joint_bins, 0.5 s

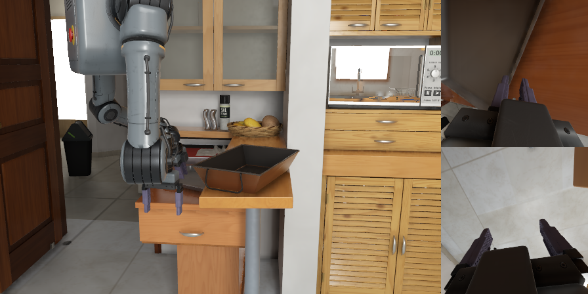R joints -6 15 -67 106 -1 -89 15, 150 30 142, 0 1 -100, 80 -60 0, 94. L joints -4 28 17 65 -28 -45 -37, 411 595 85, 31 22 -92, -69 -61 -38, 24. Torso joints 626. Base. Camera -200 -1175 597, 40 89 -20, 91 -41 0

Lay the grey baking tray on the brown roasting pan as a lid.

128 128 128 128 128 128 128 255 126 136 124 120 125 147 105 65 128 128 128 128
